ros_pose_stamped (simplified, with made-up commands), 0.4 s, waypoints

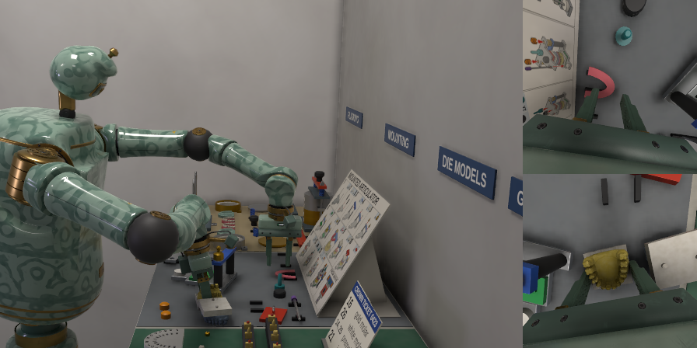R 419 -125 866, 18 3 -98, 15 -99 0, 66. L 605 58 896, -1 1 -100, -100 5 1, 38. Base. Camera 441 -1476 1426, 7 98 -19, 100 -7 3
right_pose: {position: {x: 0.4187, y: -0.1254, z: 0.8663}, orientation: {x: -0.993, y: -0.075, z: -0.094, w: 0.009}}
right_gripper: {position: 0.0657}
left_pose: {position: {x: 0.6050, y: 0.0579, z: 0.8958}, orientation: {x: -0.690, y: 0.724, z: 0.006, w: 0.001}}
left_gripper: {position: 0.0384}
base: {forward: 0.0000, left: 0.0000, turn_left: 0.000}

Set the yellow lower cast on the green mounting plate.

right_pose: {position: {x: 0.4187, y: -0.1255, z: 0.9159}, orientation: {x: -0.992, y: -0.075, z: -0.099, w: 0.010}}
right_gripper: {position: 0.0573}
left_pose: {position: {x: 0.6046, y: 0.0578, z: 0.8960}, orientation: {x: -0.691, y: 0.723, z: 0.005, w: 0.002}}
base: {forward: 0.0002, left: 0.0000, turn_left: 0.000}
